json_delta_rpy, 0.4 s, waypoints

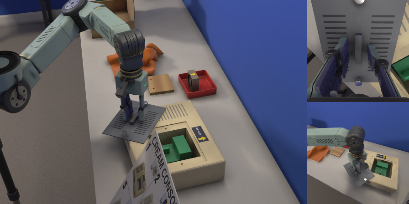R 595 -128 887, 0 0 -100, 80 -60 0, 31. Camera 436 -1158 1706, 17 78 -60, 97 -24 -4

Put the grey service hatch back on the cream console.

{"arm": {"position": {"x": -0.2, "y": -0.3, "z": -1.2}, "rotation": {"roll": -0.1, "pitch": 0.0, "yaw": 0.0}, "grip": 0.05}}
